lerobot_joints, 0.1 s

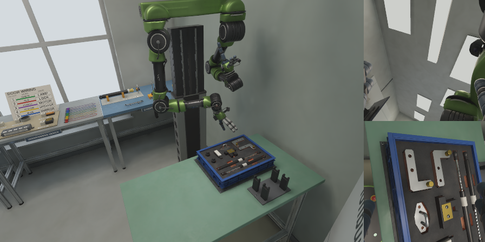R joints -71 -11 107 18 -84 58, 215 158 179, 44 39 -81, 87 1 49, 126, tips 0 -74 145, 12 74 147, -12 74 147. L joints -3 -49 141 158 -105 2, 182 127 687, 37 -38 85, -93 -9 37, 126, tips 0 75 145, 12 -74 147, -12 -74 147. Torso joints 831. Base. Camera 1182 -465 930, -82 25 -51, 33 94 -7
{"right_j1.pos": -71.5, "right_j2.pos": -11.3, "right_j3.pos": 106.9, "right_j4.pos": 17.7, "right_j5.pos": -83.5, "right_j6.pos": 57.7, "right_grip.pos": 100, "right_thumb_x.pos": 0.0, "right_thumb_y.pos": -74.1, "right_thumb_z.pos": 145.4, "right_index_x.pos": 11.5, "right_index_y.pos": 73.9, "right_index_z.pos": 146.7, "right_middle_x.pos": -11.5, "right_middle_y.pos": 73.8, "right_middle_z.pos": 146.8, "left_j1.pos": -2.9, "left_j2.pos": -49.2, "left_j3.pos": 140.8, "left_j4.pos": 158.2, "left_j5.pos": -105.4, "left_j6.pos": 1.7, "left_grip.pos": 100, "left_thumb_x.pos": 0.0, "left_thumb_y.pos": 75.2, "left_thumb_z.pos": 145.4, "left_index_x.pos": 11.5, "left_index_y.pos": -74.1, "left_index_z.pos": 146.5, "left_middle_x.pos": -11.5, "left_middle_y.pos": -74.1, "left_middle_z.pos": 146.5, "t1.pos": 830.9, "forward.pos": 0.0, "left.pos": 0.0, "turn_left.pos": 0.0}

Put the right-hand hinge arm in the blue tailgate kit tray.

{"right_j1.pos": -78.6, "right_j2.pos": -17.2, "right_j3.pos": 115.6, "right_j4.pos": 9.2, "right_j5.pos": -78.1, "right_j6.pos": 62.4, "right_grip.pos": 100, "right_thumb_x.pos": 0.0, "right_thumb_y.pos": -75.0, "right_thumb_z.pos": 145.0, "right_index_x.pos": 11.5, "right_index_y.pos": 73.5, "right_index_z.pos": 146.8, "right_middle_x.pos": -11.5, "right_middle_y.pos": 73.7, "right_middle_z.pos": 146.9, "left_j1.pos": -2.9, "left_j2.pos": -49.2, "left_j3.pos": 140.8, "left_j4.pos": 158.2, "left_j5.pos": -105.4, "left_j6.pos": 1.7, "left_grip.pos": 100, "left_thumb_x.pos": 0.0, "left_thumb_y.pos": 75.2, "left_thumb_z.pos": 145.4, "left_index_x.pos": 11.5, "left_index_y.pos": -74.1, "left_index_z.pos": 146.5, "left_middle_x.pos": -11.5, "left_middle_y.pos": -74.1, "left_middle_z.pos": 146.5, "t1.pos": 830.9, "forward.pos": 0.1, "left.pos": 0.0, "turn_left.pos": 0.0}
